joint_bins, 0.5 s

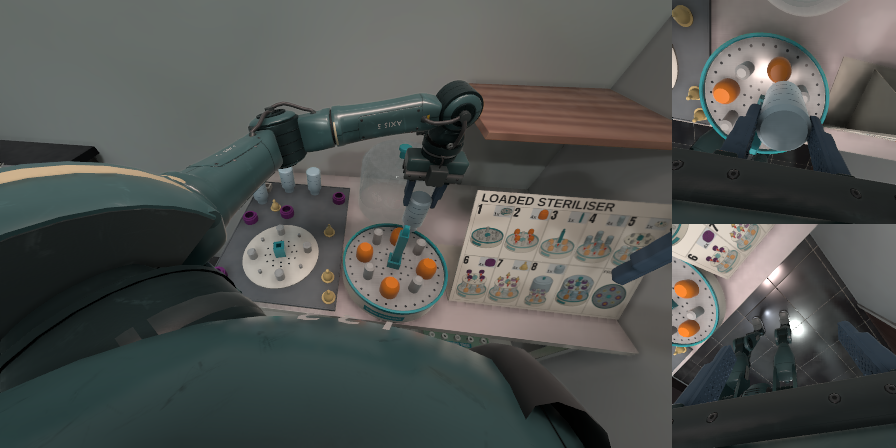R joints 106 52 -87 112 -75 101 -118, 404 -213 357, 0 0 -100, 0 -100 0, 110. L joints 79 26 -73 84 -101 101 84, 517 118 241, 0 0 -100, 49 -87 -1, 49. Torso joints 491. Base. Head 36 49. Camera 92 47 596, 53 39 -75, 59 -80 0

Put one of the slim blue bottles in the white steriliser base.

128 128 128 128 128 128 128 255 124 107 123 113 121 120 136 106 128 128 128 128 128 128
